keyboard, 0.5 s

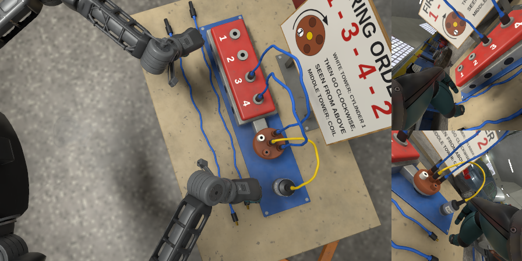R 156 962 -53, 14 93 -34, 97 -7 23, 16, tips 15 25 124, 16 68 126, 6 43 74, -10 40 66. L -13 970 422, -7 94 34, -87 11 -49, 20, tips 15 -23 124, 16 -71 125, 6 -44 74, -10 -40 66. Base. Camera 1956, 0 99 15, 100 0 0

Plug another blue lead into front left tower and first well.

R> a6 f34 s35 k18 q3 l2 x1 L> a44 f24 w69 i15 e5 j12 x1
